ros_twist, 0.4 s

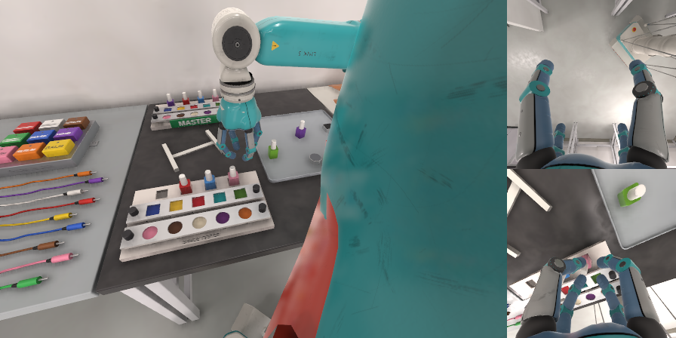R 312 -353 94, 0 1 -100, -88 47 0, 26, tips 0 -20 123, 20 0 123, 0 20 123, -20 0 123. L 350 442 527, 0 0 -100, 0 -100 0, 126, tips 0 73 123, 73 0 123, 0 -73 123, -73 0 123. Base. Head -60 45. Camera 117 -70 377, 35 -61 -71, -87 -50 0

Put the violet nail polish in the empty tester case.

right_twist: {linear: {x: -0.057, y: -0.215, z: 0.004}, angular: {x: 0.00, y: 0.00, z: 0.38}}
right_gripper: {position: 0.026}
right_thumb: {thumb_x: 0.000, thumb_y: 0.000, thumb_z: 0.000}
right_index: {index_x: 0.000, index_y: 0.000, index_z: 0.000}
right_middle: {middle_x: 0.000, middle_y: 0.000, middle_z: 0.000}
right_ring: {ring_x: 0.000, ring_y: 0.000, ring_z: 0.000}
left_twist: {linear: {x: 0.000, y: 0.000, z: 0.000}, angular: {x: 0.00, y: 0.00, z: 0.00}}
left_gripper: {position: 0.126}
left_thumb: {thumb_x: 0.000, thumb_y: 0.000, thumb_z: 0.000}
left_index: {index_x: 0.000, index_y: 0.000, index_z: 0.000}
left_middle: {middle_x: 0.000, middle_y: 0.000, middle_z: 0.000}
left_ring: {ring_x: 0.000, ring_y: 0.000, ring_z: 0.000}
cmd_vel: {linear: {x: 0.000, y: 0.000}, angular: {z: 0.000}}
head: {pan: 0.00, tilt: 0.00}
